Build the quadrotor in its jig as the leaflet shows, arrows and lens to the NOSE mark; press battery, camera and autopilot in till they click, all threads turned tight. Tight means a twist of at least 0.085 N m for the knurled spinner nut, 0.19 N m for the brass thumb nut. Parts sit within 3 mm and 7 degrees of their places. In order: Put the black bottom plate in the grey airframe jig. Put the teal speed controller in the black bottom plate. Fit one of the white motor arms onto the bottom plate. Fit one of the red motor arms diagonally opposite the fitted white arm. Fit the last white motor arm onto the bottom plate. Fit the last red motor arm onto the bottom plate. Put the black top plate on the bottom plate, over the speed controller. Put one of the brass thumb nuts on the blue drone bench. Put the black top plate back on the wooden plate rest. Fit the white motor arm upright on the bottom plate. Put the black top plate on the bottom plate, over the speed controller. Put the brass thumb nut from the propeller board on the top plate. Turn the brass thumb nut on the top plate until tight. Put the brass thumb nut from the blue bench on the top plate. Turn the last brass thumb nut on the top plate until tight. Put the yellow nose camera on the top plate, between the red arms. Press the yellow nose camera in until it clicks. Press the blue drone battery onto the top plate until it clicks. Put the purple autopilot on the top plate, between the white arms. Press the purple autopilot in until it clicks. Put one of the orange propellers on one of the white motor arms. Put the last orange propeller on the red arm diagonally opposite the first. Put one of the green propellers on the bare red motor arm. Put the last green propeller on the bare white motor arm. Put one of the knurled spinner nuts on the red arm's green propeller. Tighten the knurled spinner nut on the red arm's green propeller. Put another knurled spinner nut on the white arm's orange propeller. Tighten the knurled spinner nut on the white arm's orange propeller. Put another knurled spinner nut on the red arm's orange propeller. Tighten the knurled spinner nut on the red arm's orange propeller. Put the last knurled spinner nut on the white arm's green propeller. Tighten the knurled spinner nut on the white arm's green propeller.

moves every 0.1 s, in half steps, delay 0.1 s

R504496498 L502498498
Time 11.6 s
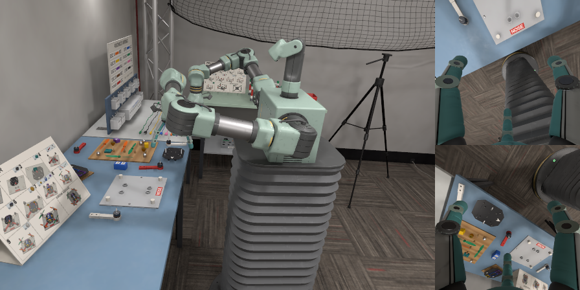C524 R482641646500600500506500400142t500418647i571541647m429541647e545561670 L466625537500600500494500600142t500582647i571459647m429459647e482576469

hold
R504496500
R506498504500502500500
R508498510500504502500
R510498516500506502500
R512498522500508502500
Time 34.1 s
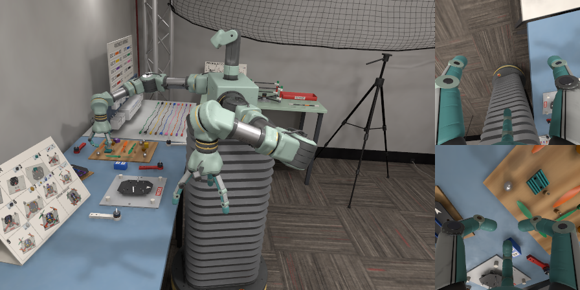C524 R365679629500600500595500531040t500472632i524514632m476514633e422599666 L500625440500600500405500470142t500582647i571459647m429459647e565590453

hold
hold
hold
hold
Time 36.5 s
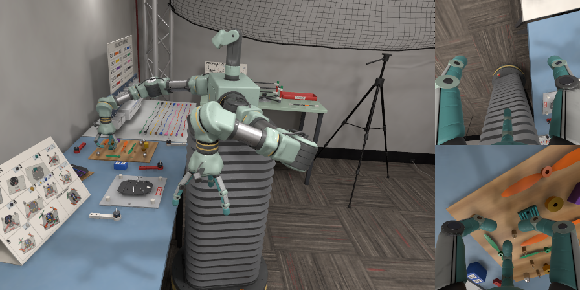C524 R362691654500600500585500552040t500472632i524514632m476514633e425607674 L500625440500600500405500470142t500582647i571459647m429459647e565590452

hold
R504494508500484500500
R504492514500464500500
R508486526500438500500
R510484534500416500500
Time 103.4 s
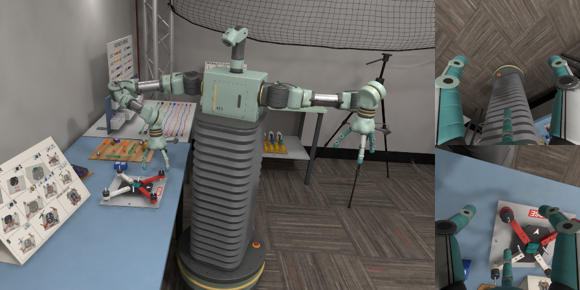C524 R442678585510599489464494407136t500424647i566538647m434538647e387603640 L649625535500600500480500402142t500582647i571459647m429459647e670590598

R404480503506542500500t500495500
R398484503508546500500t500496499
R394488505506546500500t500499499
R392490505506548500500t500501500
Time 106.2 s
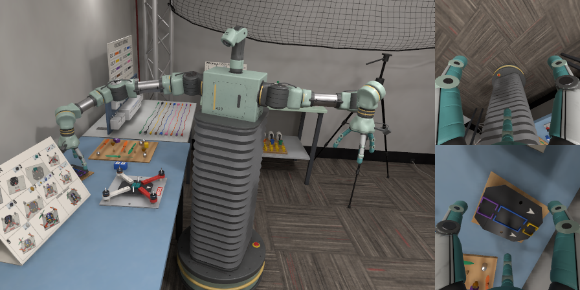C524 R339685587499600500407499537142t500418647i571541647m429541647e387605634 L649625535500600500480500402142t500582647i571459647m429459647e670590598

hold
hold
hold
hold
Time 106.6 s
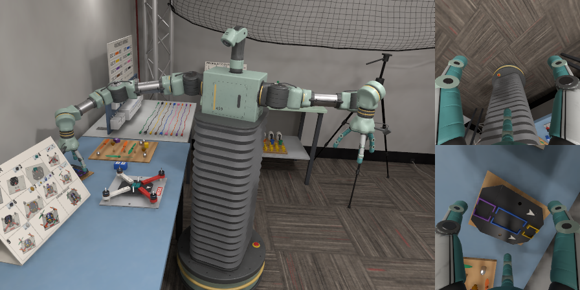C524 R339686587499600499407499538142t500418647i571541647m429541647e387605634 L649625535500600500480500402142t500582647i571459647m429459647e670590598

R500498502
R500500502
R502512502494500500500
R502524502490498500500
R504536502
R502538502
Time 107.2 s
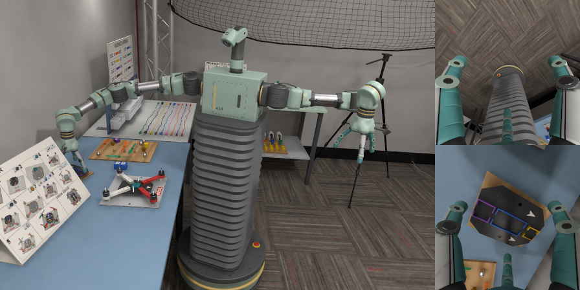C524 R339689587499600497407500537142t500418647i571541647m429541647e387607635 L649625535500600500480500402142t500582647i571459647m429459647e670590598

R502530500496498500500
R502520502
hold
R502502502
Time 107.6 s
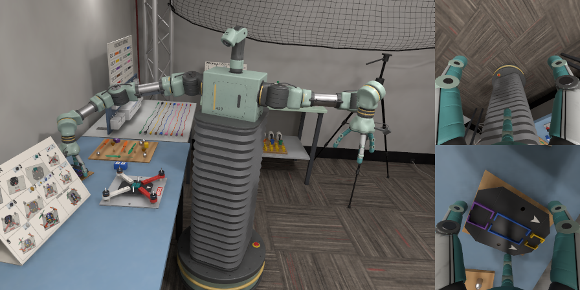C524 R339694587499600495407501536142t500418647i571541647m429541647e388609634 L649625535500600500480500402142t500582647i571459647m429459647e670590598

hold
Rt500504500i496498500m504498500
Rt500505500i496497500m505497500
Ri496498500
Rt500503500i496498500m503498500
Rt500503500i496498500m504498500
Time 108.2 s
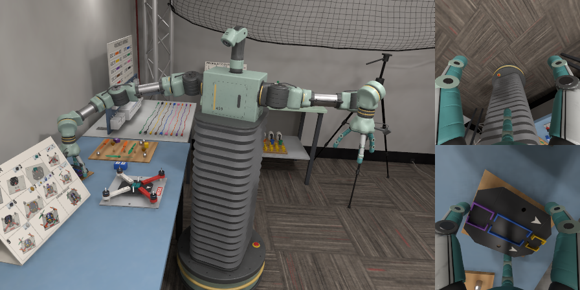C524 R339694587499600494407501536135t500424647i565538647m434538647e388609634 L649625535500600500480500402142t500582647i571459647m429459647e670590598

Rt500503500i496498500m504498500
Rt500500501i498499501m502499501
Rt500504501i493496502m507496502
Rt500507502i490494503m510494503
hold
Rt500507501i489494502m511495502
Ri489495502
hold
Rm510495502
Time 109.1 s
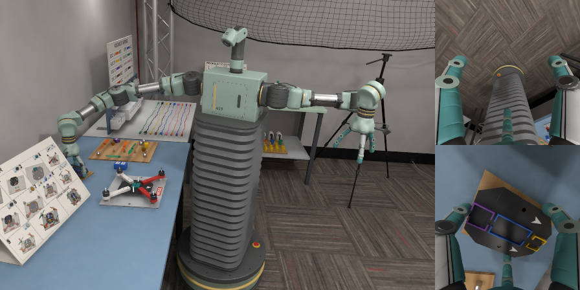C524 R339694587499600494407501536131t500426647i564536647m436536647e388609634 L649625535500600500480500402142t500582647i571459647m429459647e670590598

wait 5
R502496502
hold
hold
hold
R502484500
R504470500500504500500
R516456496500514500500
R532450492500530500500
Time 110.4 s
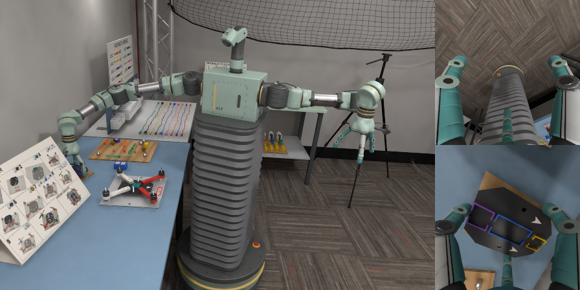C524 R339692587499600494407501537131t500426647i564536647m436536647e388608635 L649625535500600500480500402142t500582647i571459647m429459647e670590598

R558448483502556498500
R582450475502578496500
R602454467504598494500
R614458465504610496500
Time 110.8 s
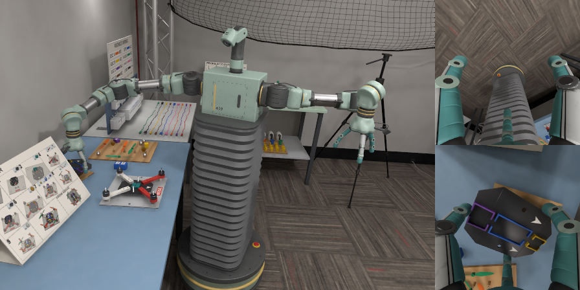C524 R348684584498600496421501562131t500426647i563536647m436536647e387604641 L649624535500600500480500402142t500582647i571459647m429459647e670590598

R620462461504618496500i489496502m511496502
R624466461502622496500t500505500i494496500m507496500
R626472459502624498500t500500499i503501498m498501498
R618476463502616498500t500500499i503501498m498500498
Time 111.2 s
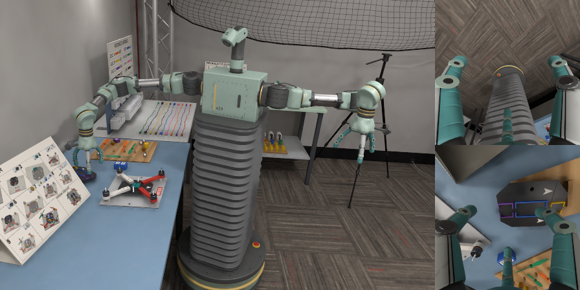C524 R368678577498600499480501598109t500434648i552530648m448531648e386601644 L649625535500600500480500402142t500582647i571459647m429459647e670590598

R584484475502582498500t500502498i501500498m499500498
Rt500506499m502499499
Rt500507500i497498500m503498500
Rt500506500i496498500m504497500
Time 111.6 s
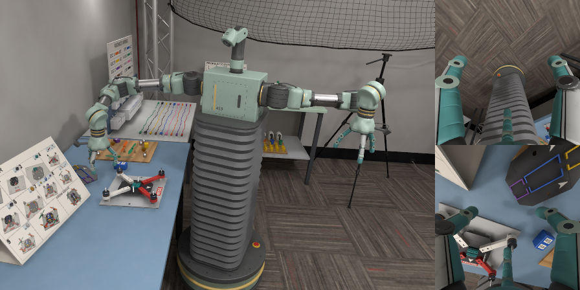C524 R379677574499600500516500599106t500438647i553531647m447530647e386602642 L649625535500600500480500402142t500582647i571459647m429459647e670590598

Rt500503500i496498500m504497500
Rt500502500i496498500m504498500
Rt500502500i496498500m504498500
Rt500509500i490494500m510495500
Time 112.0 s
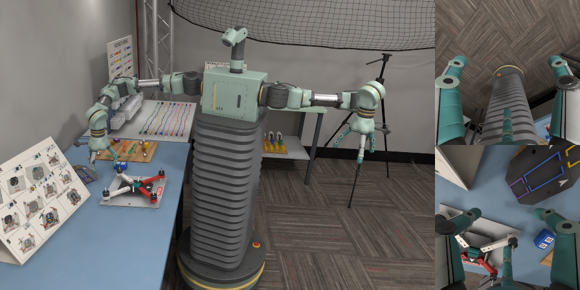C524 R379677574499600500516500599097t500442647i549528647m452528647e386602642 L649625535500600500480500402142t500582647i571459647m429459647e670590598

Rt500510500i490494500m510494500
Rt500509500i490494500m510494500
Rt500506500i490494500m510494500
Rt500511500i496497500m504498500
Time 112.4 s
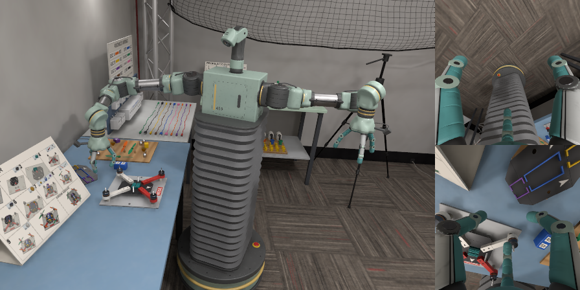C524 R379677574499600500516500599072t500453647i537521647m464521647e386602642 L649625535500600500480500402142t500582647i571459647m429459647e670590598

Rt500511500i495497500m505498500
Rt500502499i496498499m504498499
Rt500503499i490494498m510494498
Ri499499500m501499500
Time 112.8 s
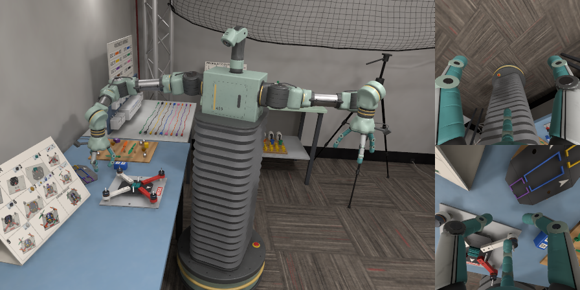C524 R379677574499600500516500599057t500461646i530517646m470518646e386602642 L649625535500600500480500402142t500582647i571459647m429459647e670590598

Rt500506499i497498499m503498499
Rt500499501i502501501m498501501
Rt500500501i502502501m498501501
Ri502502501
hold
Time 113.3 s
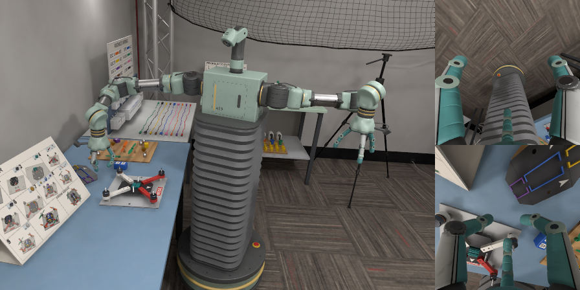C524 R379677574499600500516500599055t500464647i531518647m470518647e386602642 L649625535500600500480500402142t500582647i571459647m429459647e670590598

hold
Rt500499500i502501500m498501500
Rt500491503i511506503m489506503
Rt500471504i525514503m475514503
Rt500463501i530517501m470517501
Rt500467497i526515498m473516498
